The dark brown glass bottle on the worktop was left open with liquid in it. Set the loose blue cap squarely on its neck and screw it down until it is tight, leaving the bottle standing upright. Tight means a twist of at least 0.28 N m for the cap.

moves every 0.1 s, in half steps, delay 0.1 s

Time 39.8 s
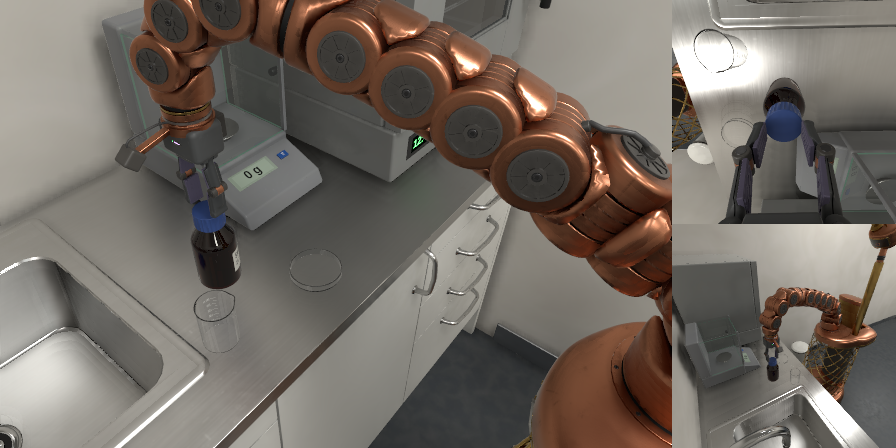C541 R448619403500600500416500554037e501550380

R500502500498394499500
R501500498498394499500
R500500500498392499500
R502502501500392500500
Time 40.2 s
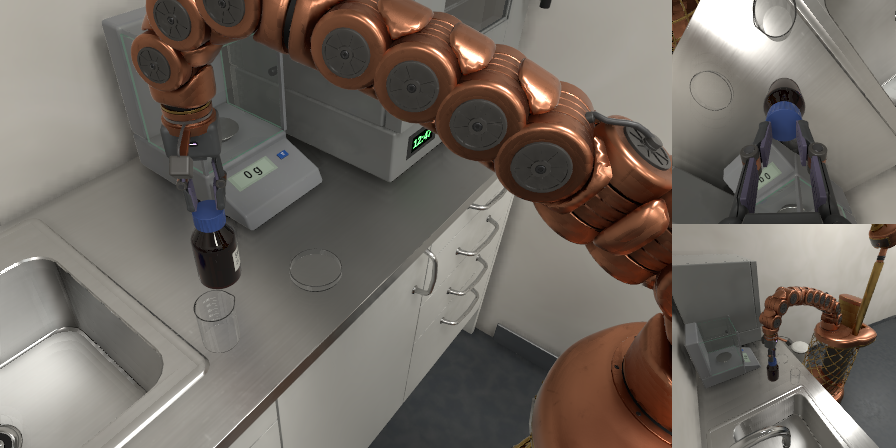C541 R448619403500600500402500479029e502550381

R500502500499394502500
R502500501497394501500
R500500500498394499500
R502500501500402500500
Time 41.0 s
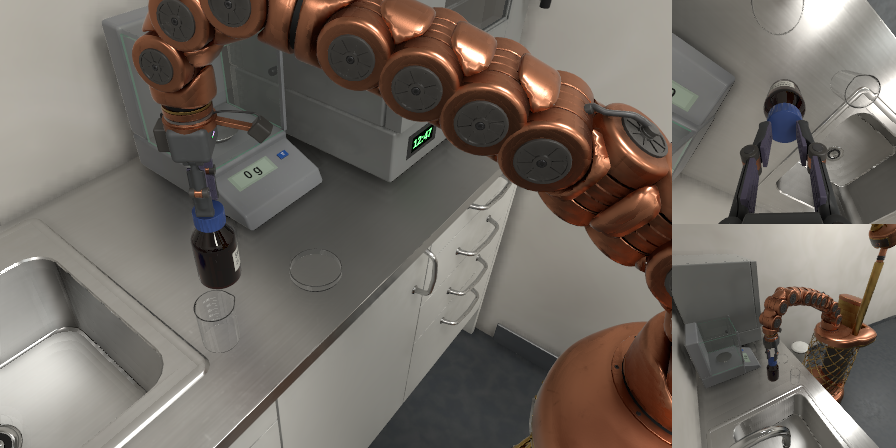C541 R448620403501600500504500400029e503551384

R501512503
R501514503500526500500
R501514503500558500500
R501516503500586500500
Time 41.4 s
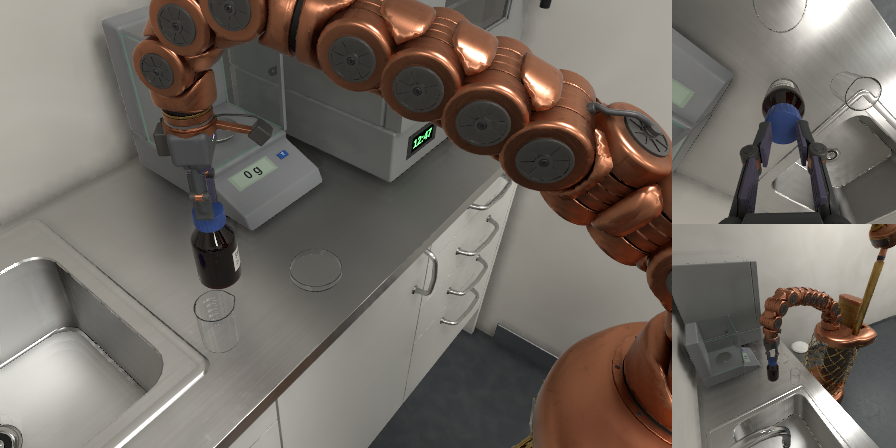C541 R448620402500600500500500400029e503551384

R502516501501602498497
R502516501499610497509
R502518501499612497500
R502518501501606498500
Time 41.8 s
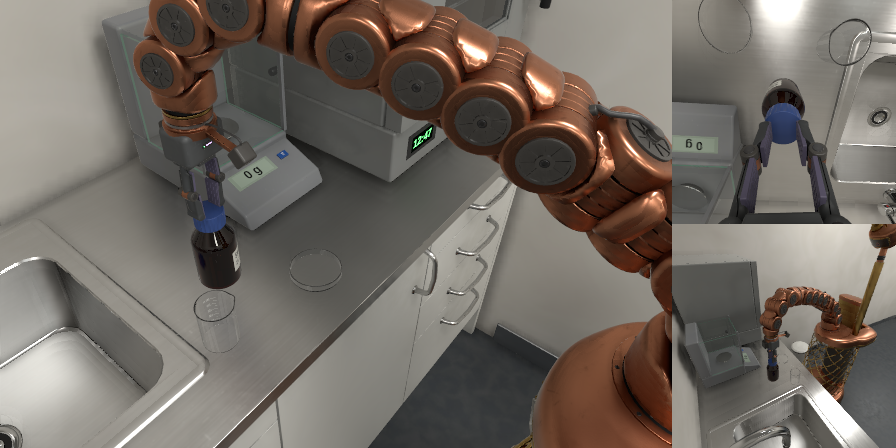C541 R448620403499600500436500423029e502550382

R502518501501598498500
R502518501499584497500
R502518501499568497500
R503518499501558498500
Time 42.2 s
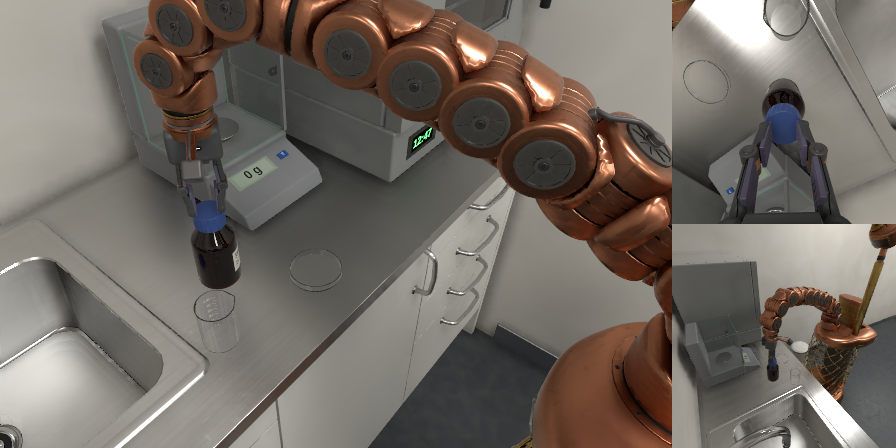C541 R448621403500600500402500482029e502550382

R503518499501556498500
R503518499498556499500
R500518500498556499500
R500518500499558497500
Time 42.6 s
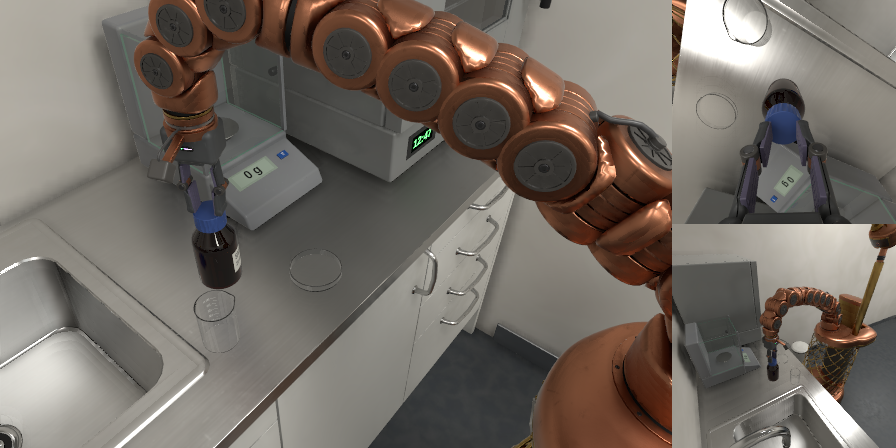C541 R448621403499600500403499522029e502550381

R500518500499558497500
R502518501500542500500
hold
hold
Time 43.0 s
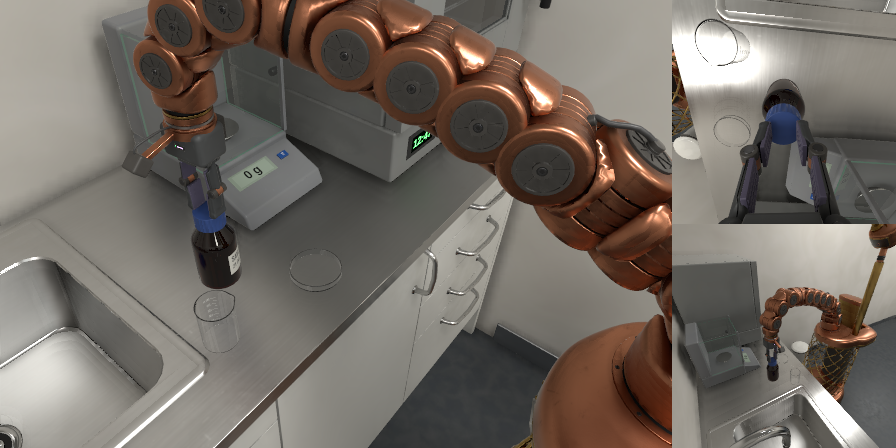C541 R448621403499600500417499555029e502550380

R500520500499524497500
R501520498499548497500
R501522498498558499500
R500522500500556500500
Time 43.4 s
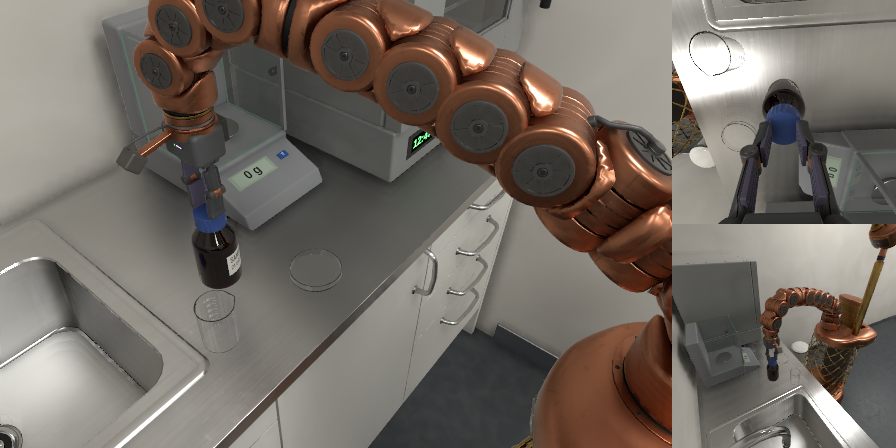C541 R448621403500600500427500569029e501550380

R500524500501556498500
R500524500499558497500
R500524500498558499500
R502524501498558499500
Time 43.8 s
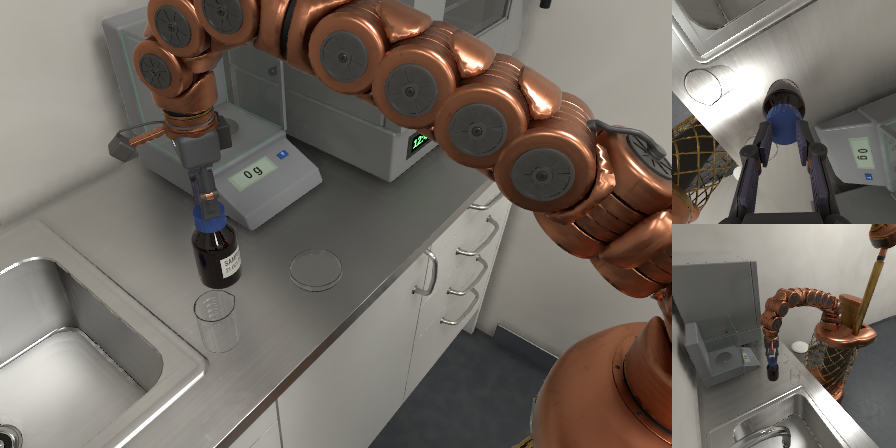C541 R448621403500600500460500591029e501551379

R503526499499558497500
R502526496499554497500
R501526498498534499500
R501526498498516499500
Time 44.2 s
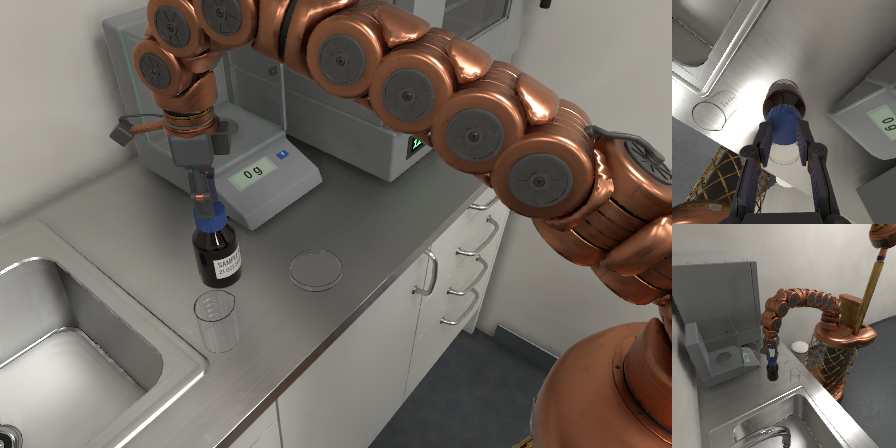C541 R448621403500600501498499600029e501552378

hold
hold
R501506498499502497516
R501484498500502500540
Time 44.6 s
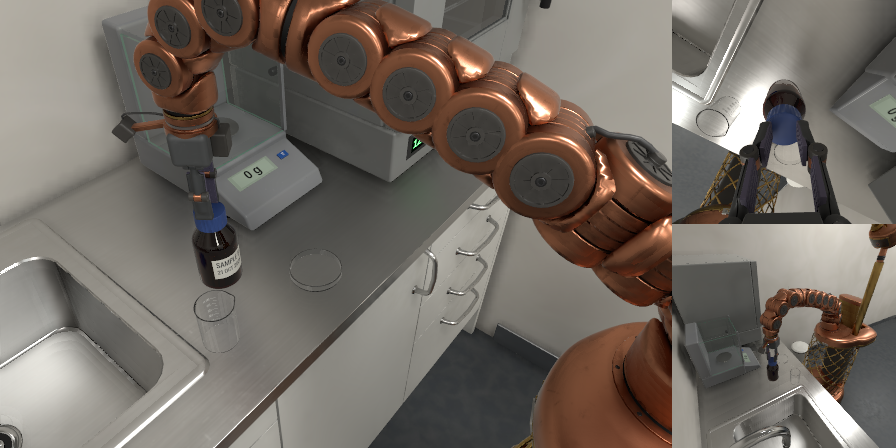C541 R448621403499600500503500600029e501552378

R503464499503502511540e525466488
R507452499507502520540
R513458493508500523540
R519462494508500523540
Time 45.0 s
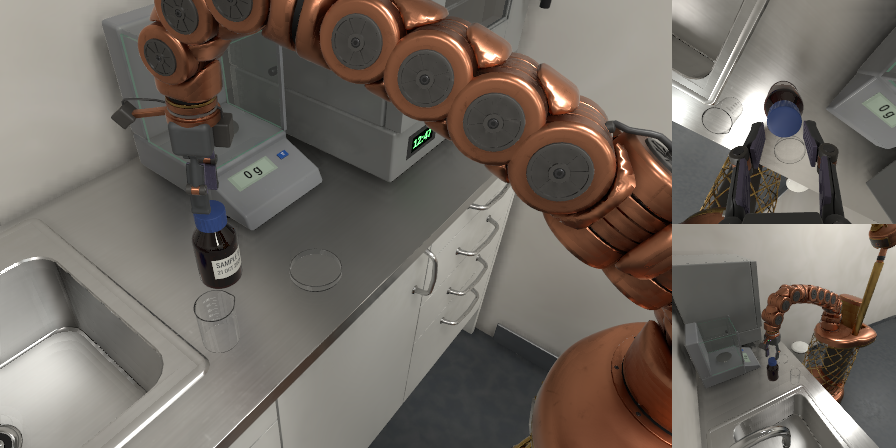C541 R448615403493600503504497600049e506545376

R523466492509500521538
R526470489508502523500
R529474489508500523500
R535476487508500523500
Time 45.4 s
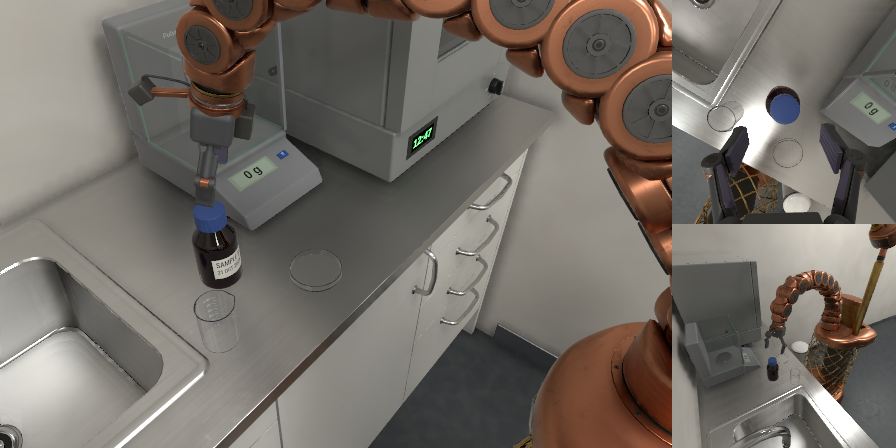C541 R453608401477597510505491599084e522531376

R537478486510500524500
R541480484509500525500
R542484482509500525500
R545488481510500528500
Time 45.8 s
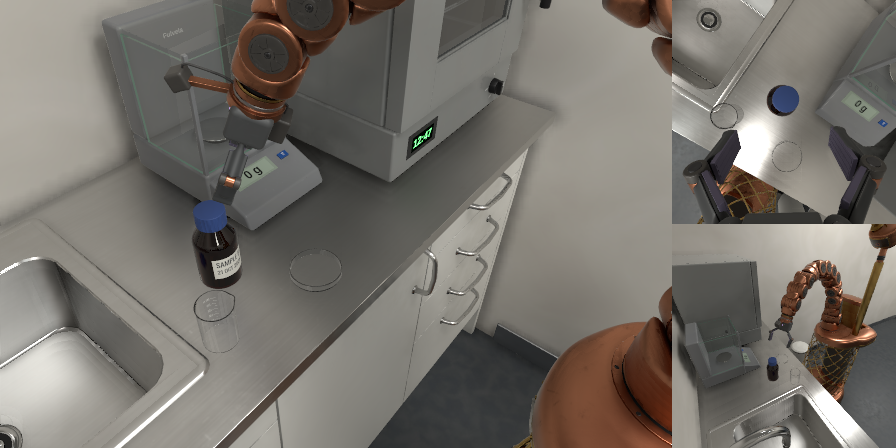C541 R460603398460590516507485599096e539522373

R546490482510500528500
R543494487506500522500
R530494491505500516500
R516498495
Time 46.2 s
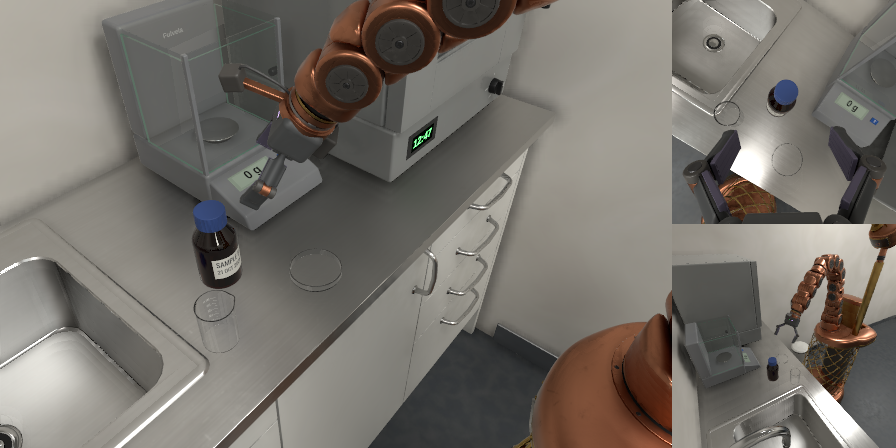C541 R470601394444579523511480597096e553517365

R505500498501500503500
hold
hold
hold
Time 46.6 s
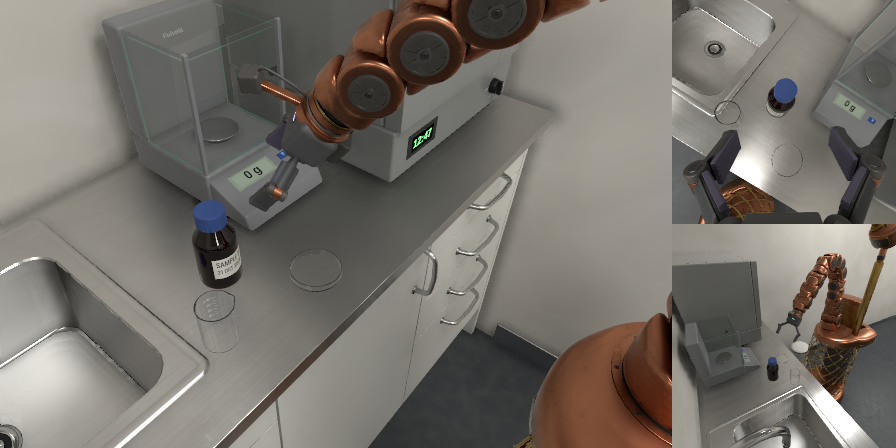C541 R472600393440577524512479597096e556517363

hold
hold
hold
hold
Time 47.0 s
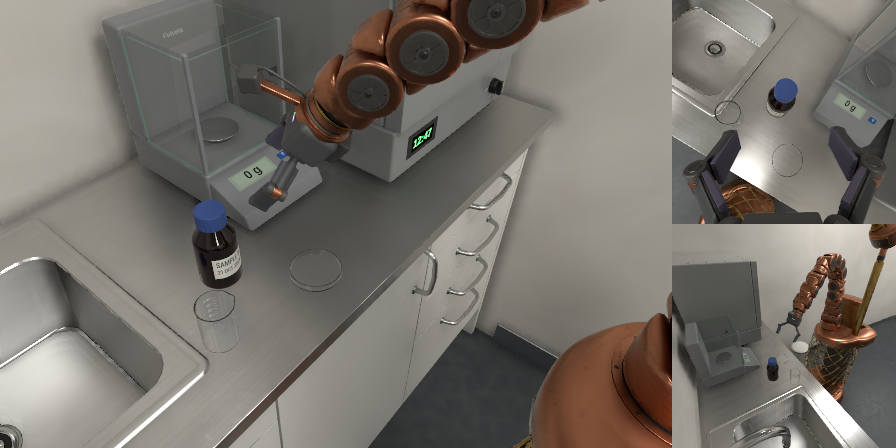C541 R472601393440577524512479597096e556517363

hold
hold
hold
hold
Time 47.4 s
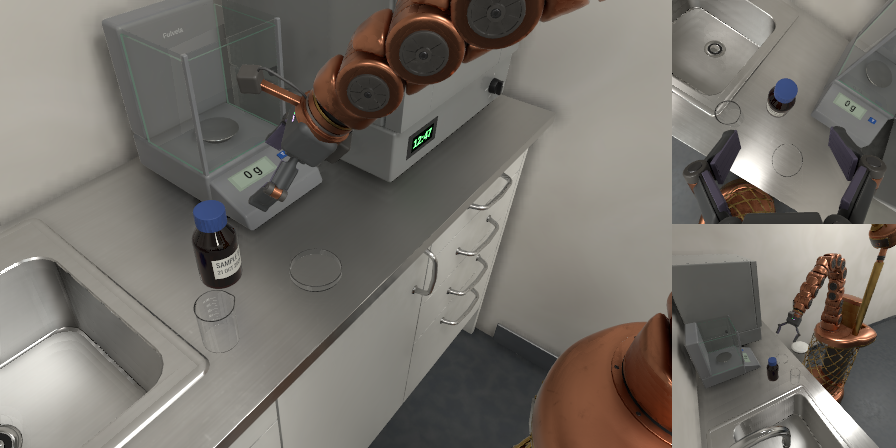C541 R472600393440577524512479597096e556517363

done
